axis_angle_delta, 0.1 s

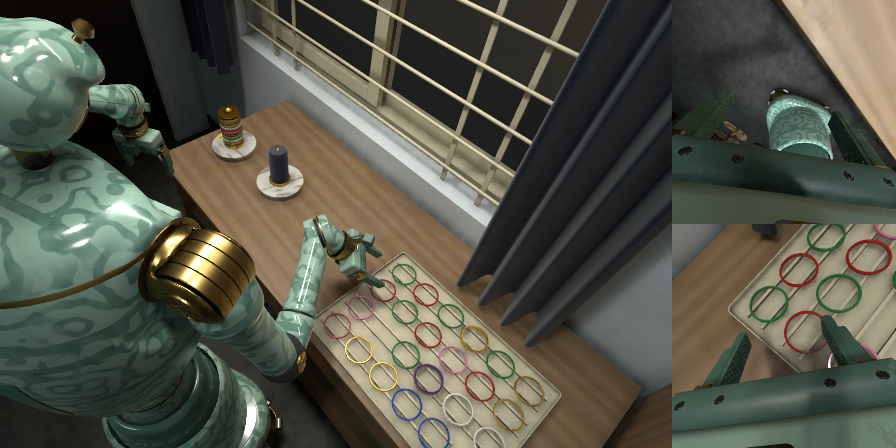R 453 -393 80, 31 -66 -68, -91 -42 0, 81. L 423 279 166, 1 0 -100, 17 -98 0, 110. Base. Camera -132 -501 980, 58 23 -78, 42 -90 5

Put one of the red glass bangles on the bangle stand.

right position: -0.9 -2.4 -0.9; rotation: 0.00 0.00 -1.00 6.5
left position: 0.0 0.0 0.0
